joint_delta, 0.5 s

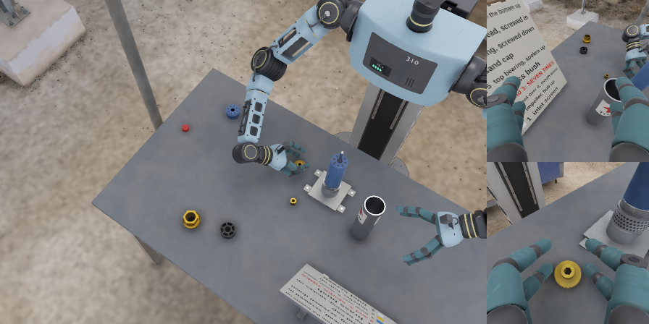R joints 32 33 -49 69 102 -100 -23, 355 -132 48, -61 62 -50, 71 70 0, 40, tips 19 -27 131, 19 29 131, -19 29 131, -19 -29 131. L joints 6 52 11 112 96 -70 51, 502 262 302, 50 -71 -50, -82 -58 0, 112, tips 19 66 131, 19 -66 131, -19 -66 131, -19 66 131. Torso joints 758. Base. Camera 1036 175 1477, -35 -29 -89, -59 81 -3

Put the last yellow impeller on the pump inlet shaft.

R499487494472489506479475t500513500i500488500m500488500r500513500 Lr500500500 B500500500
